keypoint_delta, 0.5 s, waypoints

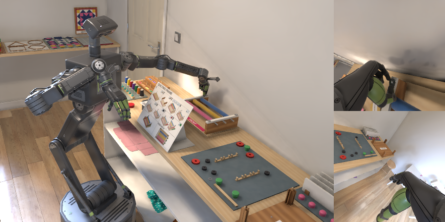R -180 685 1354, 0 100 0, 81 0 -59, 96, tips 15 -12 123, 21 106 124, 4 106 125, -13 107 122, -28 104 102. L 332 953 2232, 0 100 0, -29 0 -96, 9, tips 17 -27 107, 19 -57 108, 7 -44 65, -10 -42 58, -22 -41 52. Base. Camera 1857, 3 44 90, 100 -6 0

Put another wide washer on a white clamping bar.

R500500500500500500500500500t500500500 L500500500497500491503501510t500506500i499487500m500501503r500500502l501501503 B500500500
